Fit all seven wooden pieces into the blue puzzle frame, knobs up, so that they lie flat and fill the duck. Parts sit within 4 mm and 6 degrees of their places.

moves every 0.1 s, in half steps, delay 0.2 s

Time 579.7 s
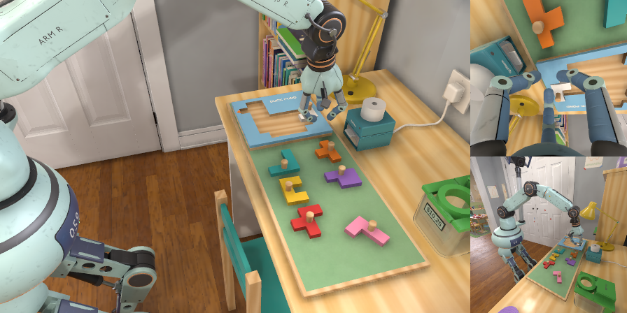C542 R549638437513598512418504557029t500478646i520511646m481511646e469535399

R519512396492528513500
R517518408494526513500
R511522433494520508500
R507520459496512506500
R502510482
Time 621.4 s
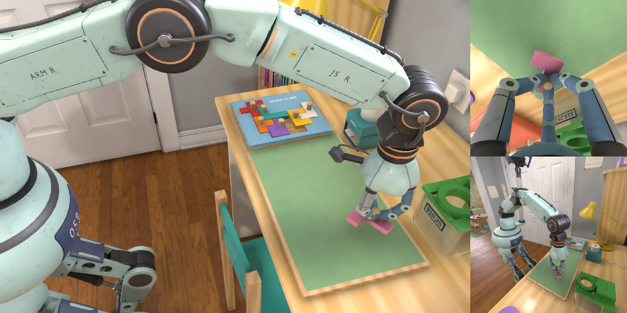C542 R561639364500600500580500560008t500488645i510506645m490506645e479546368

R471500582500426500500
R465500596500412500500
R463500603498404501500
R462500606498400501500
R460500611501398502500
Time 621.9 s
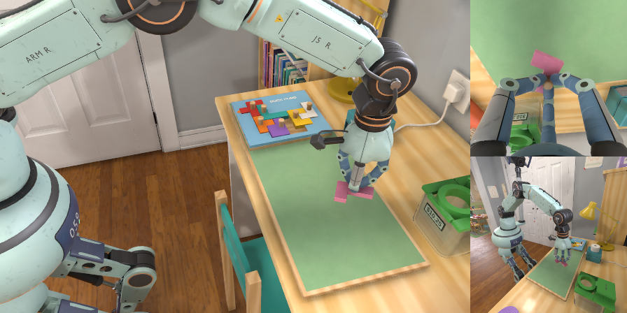C542 R554636382501600500534500594008t500488645i510506645m490506645e475537377

R462498610501398502500
R461500608500398500500
R461500608500398500500
R461500608503400501500
R462500606501402502500
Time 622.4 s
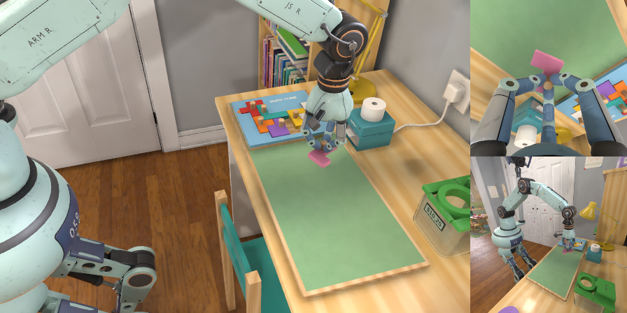C542 R543636412500600499442501581007t500488645i510506645m490506645e469531391

R465500596500410500500
R470500584502420499500
R477502563503438501500i484490490m516489490
R484504546501456502500
R490512527500476500500
